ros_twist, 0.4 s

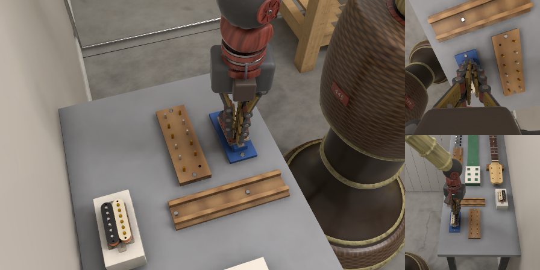R 521 78 66, 0 -1 -100, 94 -35 0, 3. Camera 751 464 644, -24 -55 -80, -92 40 0

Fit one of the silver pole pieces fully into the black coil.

twist: {linear: {x: -0.001, y: 0.001, z: 0.002}, angular: {x: 0.01, y: -0.01, z: 0.02}}
gripper: {position: 0.018}
